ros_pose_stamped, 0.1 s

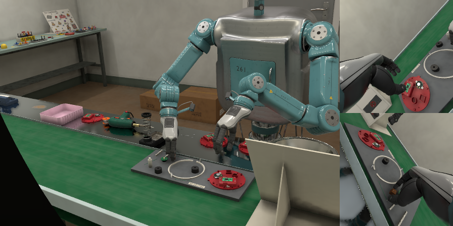R 545 -103 29, 0 0 -100, 84 54 0, 12, tips 15 28 124, 15 66 126, 7 43 72. L 556 120 120, 18 0 -98, -98 4 -18, 38, tips 15 -21 124, 24 -73 125, 6 -73 125. Base. Camera 1399 627 624, -71 -61 -36, -63 77 -6
right_pose: {position: {x: 0.5449, y: -0.1028, z: 0.0287}, orientation: {x: 0.480, y: 0.877, z: -0.001, w: 0.001}}
right_gripper: {position: 0.0118}
right_thumb: {thumb_x: 0.0147, thumb_y: 0.0277, thumb_z: 0.1244}
right_index: {index_x: 0.0151, index_y: 0.0658, index_z: 0.1257}
right_middle: {middle_x: 0.0067, middle_y: 0.0432, middle_z: 0.0723}
left_pose: {position: {x: 0.5557, y: 0.1196, z: 0.1203}, orientation: {x: -0.691, y: 0.717, z: -0.063, w: 0.063}}
left_gripper: {position: 0.0375}
left_thumb: {thumb_x: 0.0153, thumb_y: -0.0207, thumb_z: 0.1243}
left_index: {index_x: 0.0239, index_y: -0.0731, index_z: 0.1255}
left_middle: {middle_x: 0.0064, middle_y: -0.0733, middle_z: 0.1253}
base: {forward: 0.0000, left: 0.0000, turn_left: 0.000}

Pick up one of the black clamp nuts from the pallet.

right_pose: {position: {x: 0.5449, y: -0.1027, z: 0.0288}, orientation: {x: 0.480, y: 0.877, z: -0.001, w: 0.001}}
right_gripper: {position: 0.0114}
right_thumb: {thumb_x: 0.0148, thumb_y: 0.0273, thumb_z: 0.1244}
right_index: {index_x: 0.0147, index_y: 0.0654, index_z: 0.1257}
right_middle: {middle_x: 0.0057, middle_y: 0.0433, middle_z: 0.0747}
left_pose: {position: {x: 0.5555, y: 0.1198, z: 0.1205}, orientation: {x: -0.691, y: 0.717, z: -0.063, w: 0.063}}
left_gripper: {position: 0.0379}
left_thumb: {thumb_x: 0.0154, thumb_y: -0.0205, thumb_z: 0.1243}
left_index: {index_x: 0.0238, index_y: -0.0732, index_z: 0.1255}
left_middle: {middle_x: 0.0064, middle_y: -0.0735, middle_z: 0.1253}
